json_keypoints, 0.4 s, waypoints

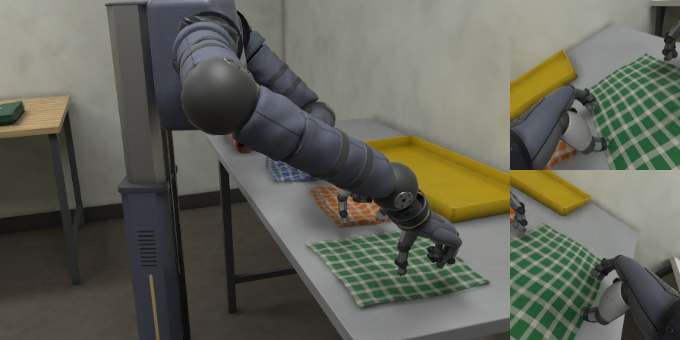R 446 -344 59, -7 21 -98, 91 41 3, 60, tips 15 9 124, 24 85 125, 6 84 125, -10 40 66, -22 39 59. L 376 -137 59, 7 -21 -98, -97 -23 -3, 60, tips 15 -9 125, 24 -84 125, 7 -84 125, -10 -40 66, -21 -39 59. Base. Camera 203 -1204 530, -5 95 -32, 100 4 -4
{"right": {"points": [453.8, -369.1, 176.3, 409.3, -360.6, 58.2, 482.6, -327.6, 60.3], "thumb": [15.0, 8.9, 124.1], "index": [23.6, 84.7, 124.8], "middle": [6.1, 84.1, 125.2], "ring": [-10.2, 39.9, 66.0], "little": [-21.7, 39.3, 59.4]}, "left": {"points": [367.1, -112.0, 175.8, 337.0, -145.8, 57.7, 415.0, -127.8, 59.8], "thumb": [14.7, -9.1, 124.5], "index": [24.2, -83.9, 125.5], "middle": [6.5, -84.5, 125.4], "ring": [-10.2, -40.5, 66.1], "little": [-21.3, -38.8, 59.2]}, "base": [0.0, 0.0, 0.000]}

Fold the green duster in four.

{"right": {"points": [456.4, -367.2, 142.9, 419.3, -355.3, 25.0, 477.5, -329.1, 26.6], "thumb": [15.1, 17.4, 124.2], "index": [23.6, 75.5, 124.8], "middle": [6.1, 75.1, 125.3], "ring": [-10.2, 39.8, 66.0], "little": [-21.3, 39.3, 58.8]}, "left": {"points": [370.4, -112.0, 142.4, 348.0, -143.9, 24.5, 410.8, -129.4, 26.2], "thumb": [14.8, -16.8, 124.5], "index": [24.2, -74.8, 125.5], "middle": [6.5, -75.4, 125.5], "ring": [-10.2, -40.6, 66.2], "little": [-21.2, -38.7, 59.3]}}
